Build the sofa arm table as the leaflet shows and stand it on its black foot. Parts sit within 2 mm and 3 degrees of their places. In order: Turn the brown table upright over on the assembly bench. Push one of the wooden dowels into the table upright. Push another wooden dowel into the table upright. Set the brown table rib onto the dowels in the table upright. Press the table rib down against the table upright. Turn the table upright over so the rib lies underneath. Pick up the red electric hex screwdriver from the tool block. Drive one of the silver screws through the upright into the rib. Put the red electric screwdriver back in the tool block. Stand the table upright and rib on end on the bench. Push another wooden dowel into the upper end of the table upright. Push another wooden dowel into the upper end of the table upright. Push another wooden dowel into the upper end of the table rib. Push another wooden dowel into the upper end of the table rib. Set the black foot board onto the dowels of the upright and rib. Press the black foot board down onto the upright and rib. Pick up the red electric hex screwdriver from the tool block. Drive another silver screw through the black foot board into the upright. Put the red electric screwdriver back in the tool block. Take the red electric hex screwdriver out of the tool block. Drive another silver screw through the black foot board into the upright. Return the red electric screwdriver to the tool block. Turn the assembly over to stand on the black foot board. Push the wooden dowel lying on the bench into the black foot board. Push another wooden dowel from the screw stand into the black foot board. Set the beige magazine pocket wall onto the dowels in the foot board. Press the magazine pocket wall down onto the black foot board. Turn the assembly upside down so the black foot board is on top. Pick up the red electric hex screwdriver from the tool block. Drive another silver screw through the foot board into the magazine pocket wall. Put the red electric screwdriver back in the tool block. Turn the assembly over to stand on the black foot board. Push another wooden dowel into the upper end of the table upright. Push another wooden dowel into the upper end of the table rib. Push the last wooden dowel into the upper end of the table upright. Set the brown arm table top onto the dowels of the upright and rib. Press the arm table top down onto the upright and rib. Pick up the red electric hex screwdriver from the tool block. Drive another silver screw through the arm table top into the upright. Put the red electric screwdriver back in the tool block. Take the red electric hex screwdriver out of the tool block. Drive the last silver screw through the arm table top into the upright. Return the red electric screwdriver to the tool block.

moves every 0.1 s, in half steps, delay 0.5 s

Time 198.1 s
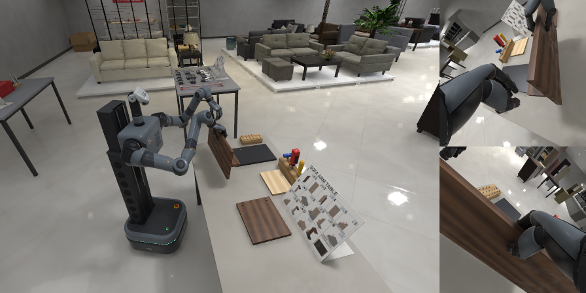C533 R495700588500600500592500539011t517536623i525564625m506563625r486562621e440700508 L487693653500600500417500555011t517467624i525440625m506439625r486440621e414715678

E483497
E455493
E423489
E402486
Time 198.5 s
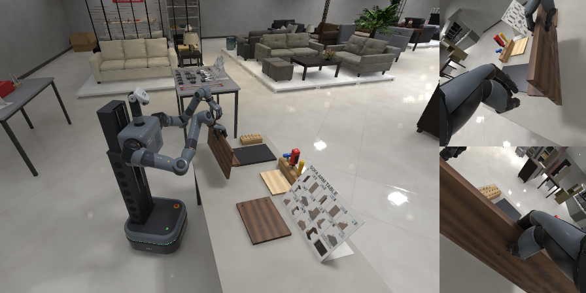C533 R494700588500600500592500540011t517536623i525564625m506563625r486562621e440700508 L486693653500600500417500555011t517467624i525440625m506439625r486440621e414715678

E400486
E421489
hold
hold
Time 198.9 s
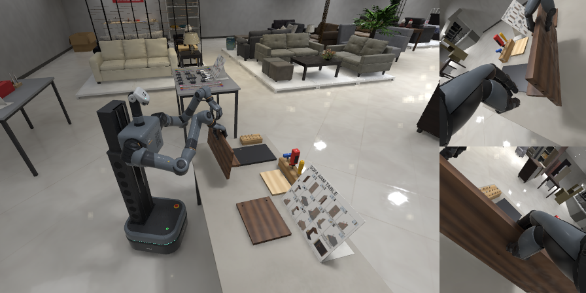C533 R494700588500600500592500540011t517536623i525564625m506563625r486562621e440700508 L486693653500600500417500555011t517467624i525440625m506439625r486440621e414715678

hold
hold
hold
hold
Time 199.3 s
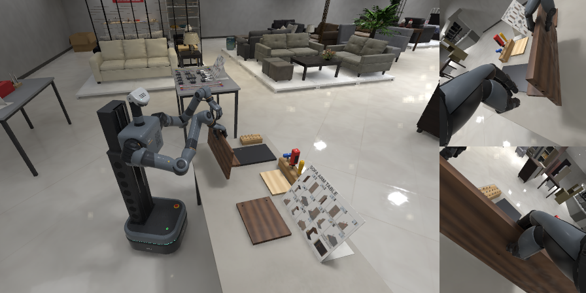C533 R494700588500600500592500540011t517536623i525564625m506563625r486562621e440700508 L486693653500600500417500555011t517467624i525440625m506439625r486440621e414715678

hold
R496492484500516500500e501488480
R496496467500532500500e501484470
R495496459499538498500e498496477
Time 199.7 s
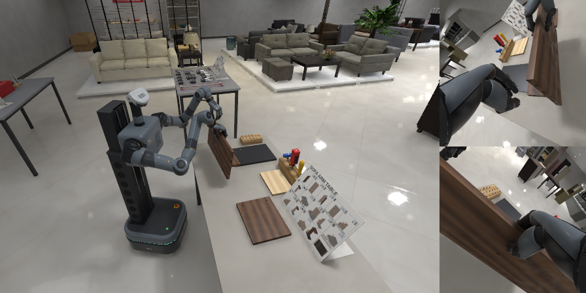C533 R494700588500600500592500540011t517536623i525564625m506563625r486562621e440700508 L486693653500600500417500555011t517467624i525440625m506439625r486440621e414715678

R494496462499538498500r501491497e497506491
R495496463498538501500e497504493
R497498463498538501500e498504494
R496496461497538499500e499498492
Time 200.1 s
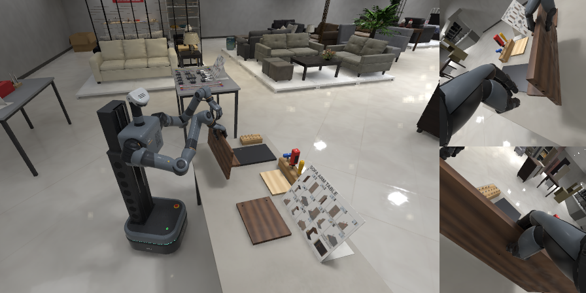C533 R494700587500600500594501535011t517536623i525563625m506563625r486563621e440699506 L486693653500600500417500555011t517467624i525440625m506439625r486440621e414715678

R496496461500538500500e502480478
R496496461500538500500e505462468
R494496462497536499500e504462471
R495494463497536499500e503460473
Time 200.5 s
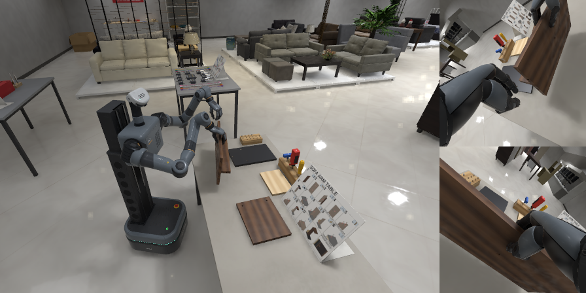C533 R494702577500600500600500504011t517536623i525564625m506563625r486562621e439700503 L486693653500600500417500555011t517467624i525440625m506439625r486440621e414715678

R497496463500538500500e503456473
R496496461500538500500e502446471
R496496461498538501500e500436472
R496494461498538501500e499432475 Le498500501
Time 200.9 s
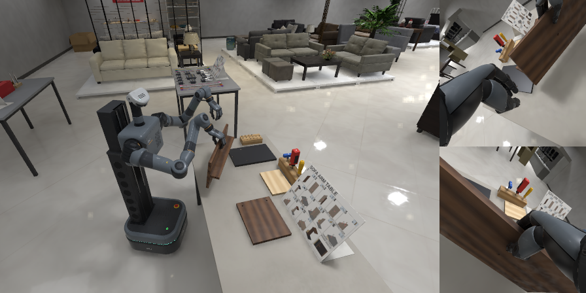C533 R494704570500600501598500478011t517536623i525564625m506563625r486562621e440697499 L486693653500600500417500555011t517467624i525440625m506439625r486440621e414715678

R496494461500538500500e499436479
R497494463500538500500e496442482
R497494463500538500500e494442489
R496496461499538498500e491446488
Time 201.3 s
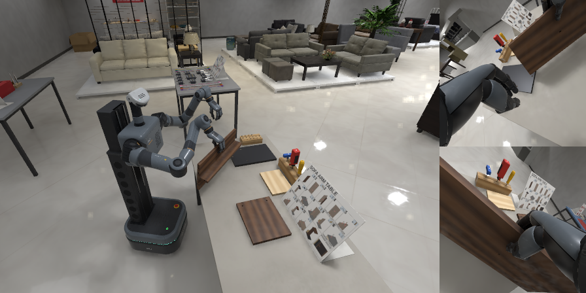C533 R494706561500600500588500452011t517536623i525564625m506563625r486562621e440688492 L486693653500600500417500555011t517467624i525440625m506439625r486440621e414715678

R494496462498536501500e493460494
R494494462498536501500e495462498
R496496461500538500500e492460496
R497500458507538502500e488458490
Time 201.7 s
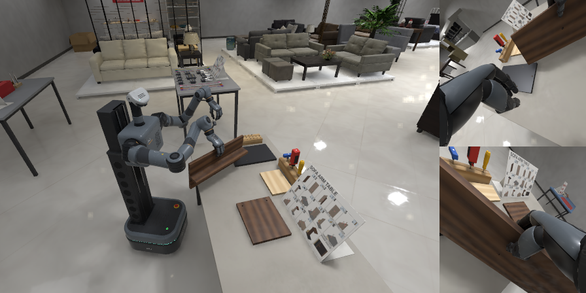C533 R493708553500600500570500429011t517536623i525564625m506563625r486562621e439675488 L486693653500600500417500555011t517467624i525440625m506439625r486440621e413715678

R499502458515532505500e481460477
R501504463524520508500e476472464
R501506470531508510500e478498457
R502510476535502508500e476512451
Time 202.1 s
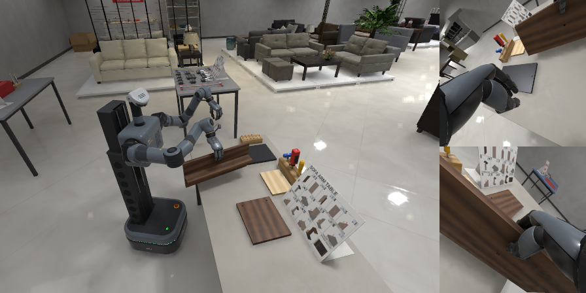C533 R493710543500600500544500410011t517536623i525564625m506563625r486562621e438664486 L486693653500600500417500555011t517467624i525440625m506439625r486440621e414715678

R502514478535500508500e476520453
R503516480535500508500e474524454
R503520480537500508500e476524460
R503524480537500508500e475530460
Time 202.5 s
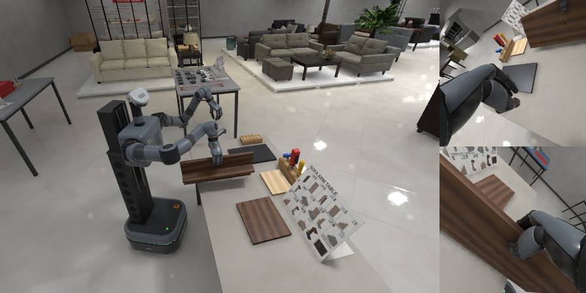C533 R493713536497599511525512404011t517536623i525564625m506563625r486562621e434659481 L487693653500600500417500555011t517467624i525440625m506439625r486440621e414715678

R501526480537500508500e477528466
R501532480537498508500e475530467
R502534482537498508500e476534470
R500540487538500509500e483538478
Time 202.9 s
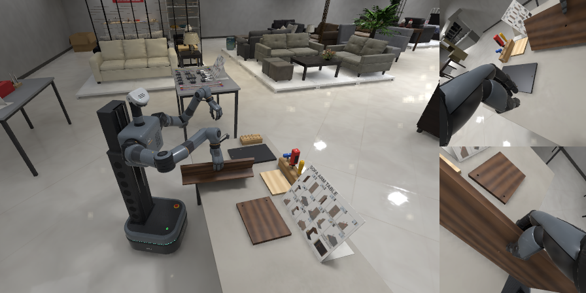C533 R494718532490593537522538410011t517536623i525564625m506563624r486562621e429664471 L486693653500600500417500555011t517467624i525440625m506439625r486440621e414715678

R499542492538500511500e485538482
R500542494538500511500e486536486
R499536492536500510500
R499532492538500509500
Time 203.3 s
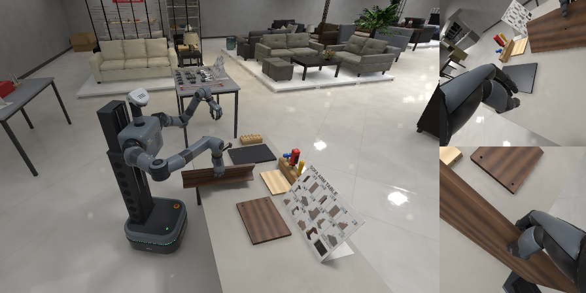C533 R495725528485579560520562424011t517535623i525564625m506563624r486561621e424670463 L486693653500600500417500555011t517467624i525440625m506439625r486440621e414715678

R500528494537500508500
R499528496537500508500
R499524496538498509500
R498528494536498510500i498475489m500488495r500494498
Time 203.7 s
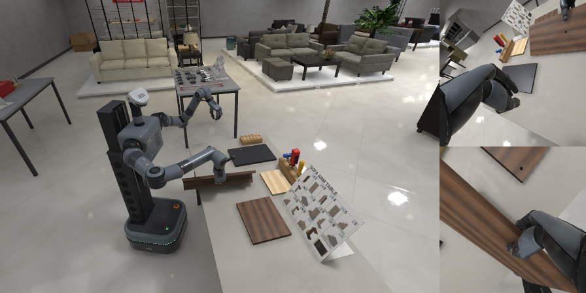C533 R495734526480558579514581444011t517536623i525564625m506563624r486562621e420678459 L486693653500600500417500555011t517467624i525440625m506439625r486440621e414715678

R497534497536500510500
R495534504529500510500t508547472m500490497r500497499
R493532511521498509500i498476489m500489495r500495499
R495526510515498507500
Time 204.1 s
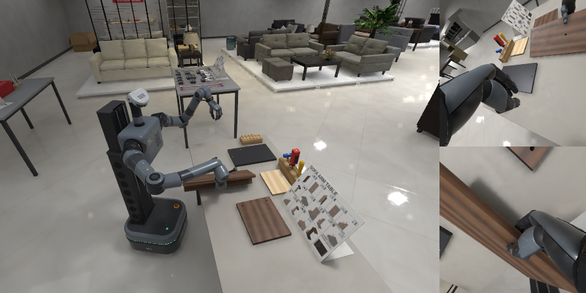C533 R496740524477530593508595471012t516533623i525562624m506562623r486560621e418689458 L486693653500600500417500555011t517467624i525440625m506439625r486440621e414715678

R493528511513498506500 L501500504
R492524512508498505500
hold
hold
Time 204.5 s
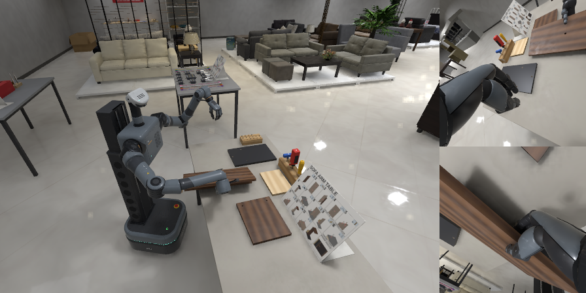C533 R496743522477510597503599490012t516532623i525560623m506560623r486559620e418694460 L486693652500600500417500555011t517467624i525440625m506439625r486440621e414715678

R492520507503498503500 L503502501
R493524505508498505500
R493526505511498507500
R494526507513498506500
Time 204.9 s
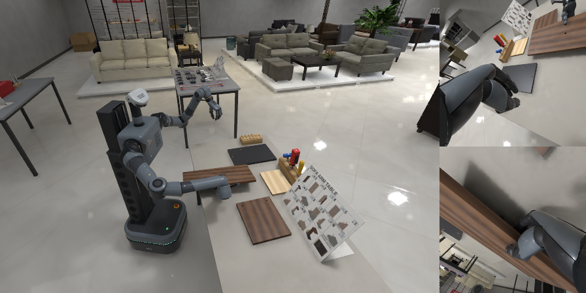C533 R496745523476500597501600500012t516531623i525560623m506560622r486559620e419698462 L486693653500600500417500555011t517467624i525440625m506439625r486440621e414715678

R495522504512498504500m500490496r501494498
R497516499510498505500m500489495r501492497
R497516499510498505500
R497518499510500505500
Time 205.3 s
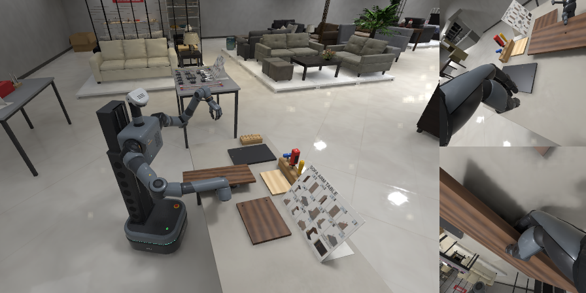C533 R496746522476495597500600505012t516531623i525560623m506560622r486559620e420700463 L486693653500600500417500555011t517467624i525440625m506439625r486440621e414715678

hold
R496512501 L502500499
R498510505 L501500502
hold
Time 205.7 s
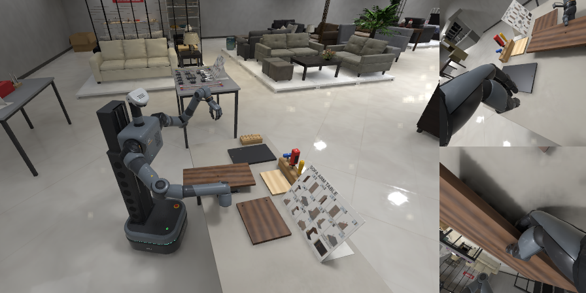C533 R496748522476486596498599514011t515532623i525560623m506561623r486560621e421703465 L486693653500600500417500555011t517467624i525440625m506439625r486440621e414715679

R496508506
R496506506494498502500
R496504508489498500500
R495500508489498498500
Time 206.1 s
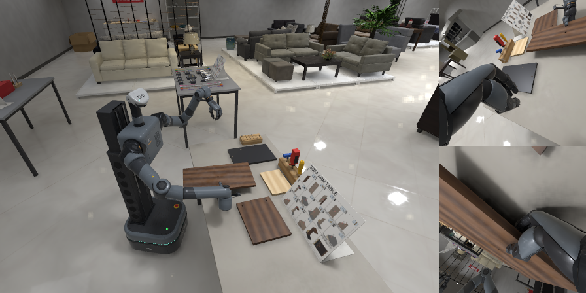C533 R497749521477481595496598519011t515532623i525560623m506560623r486560621e421705467 L486693653500600500417500555011t517467624i525440625m506439625r486440621e414715679

R495500508489498500500e502486493
hold
hold
hold
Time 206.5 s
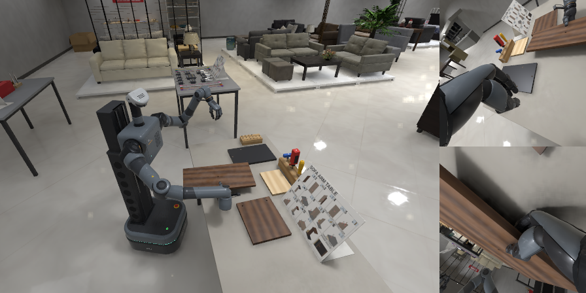C533 R497749521477482595496598518011t515532623i525560623m506560623r486560621e421705467 L486693653500600500417500555011t517467624i525440625m506439625r486440621e414715679

hold
R499506503t504526490i499487495m500494497r500496498
R500502504t501500500i500499500m500499500r500499500
R500500504t500499500i500501500m500501500r500501500
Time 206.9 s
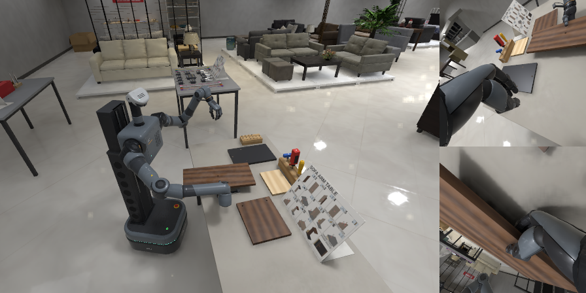C533 R496748522476487596498599512011t515532623i525560623m506560623r486560621e421702465 L486693653500600500417500555011t517467624i525440625m506439625r486440621e414715678

Rt500499500i500502500m500502500r500502500
Rt500500499i500502500m500503500r500503500
Rt500499499i500502500m500503500r500503500
Rt501492500i501508501m500508501r499508500
Rt501494500i501509501m500506501
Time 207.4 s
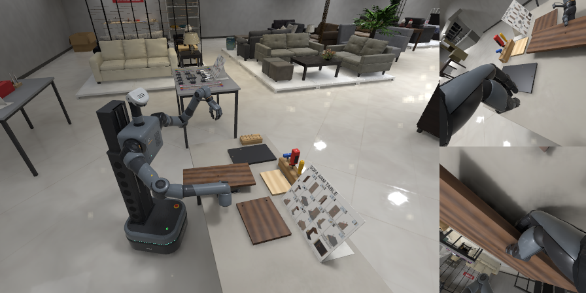C533 R496747522476488596498599512014t516530624i525561623m506561623r486560621e421702465 L486693653500600500417500555011t517467624i525440625m506439625r486440621e414715678

Ri501506501m500503501r500505500
Rt501498500i500503500m500502500r500503500
Rt501494500i501506500m500506500r499507500
Ri500505500
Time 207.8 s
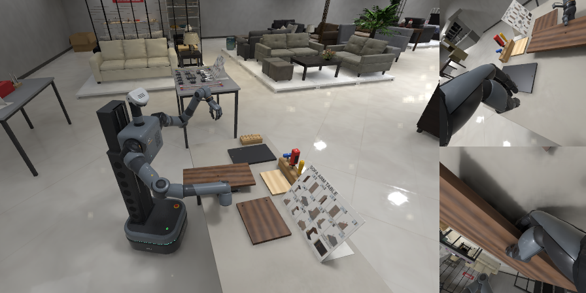C533 R497747522476488596497599512019t515529623i525564624m506564623r486563621e421702465 L486693653500600500417500555011t517467624i525440625m506439625r486440621e414715678

Ri500503500
Rm500502500
hold
R499500498
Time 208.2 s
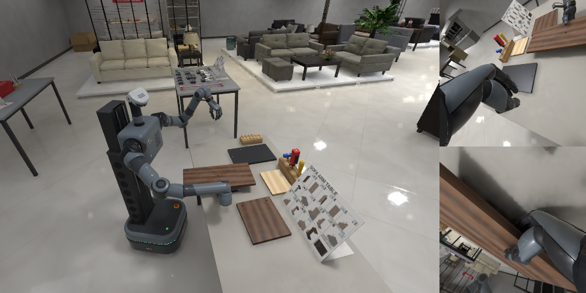C533 R496748522476488596497599512031t517523623i526572625m506570624r485570621e421702465 L486693653500600500417500555011t517467624i525440625m506439625r486440621e414715678

R501502491
R504502483
R507502474
R509504460
R510506453
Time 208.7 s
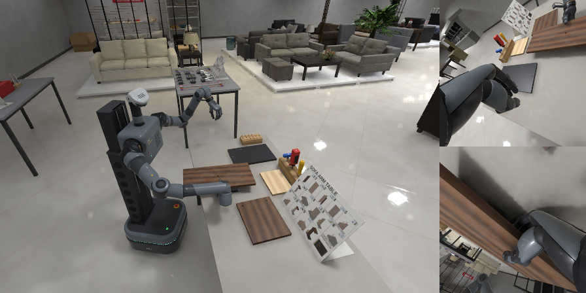C533 R496748522476488596497599512041t517518623i526576625m506576624r485576621e421702465 L486693653500600500417500555011t517467624i525440625m506439625r486440621e414715678

R512506451
R513508450
R512510451
R505510468m500505500
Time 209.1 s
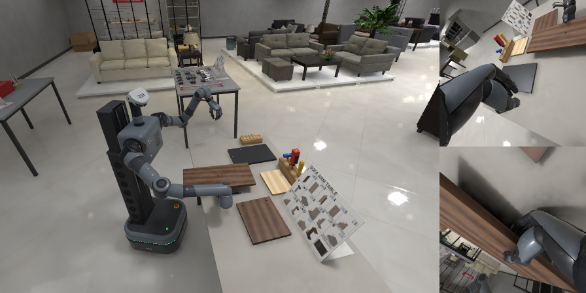C533 R498748516476488596497599512041t517518623i526576625m506576624r485576621e422702467 L486693653500600500417500555011t517467624i525440625m506439625r486440621e414715678

Rm500507501
R498508494498500501500m500508501
Rm500509501
Rm500510500
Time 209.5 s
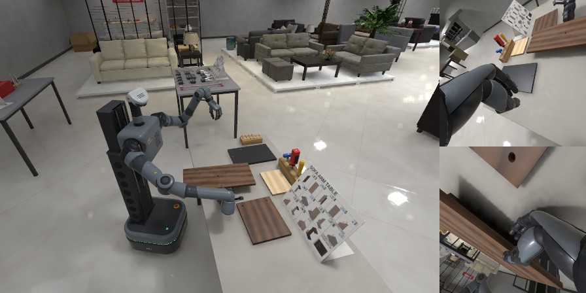C533 R501749507476488596497599512039t517518623i526576625m506572624r485576621e426701471 L486693653500600500417500555011t517467624i525440625m506439625r486440621e414715678

R500508494
R500500489m500511500 L501500497
R502492482
R502486482m500509500
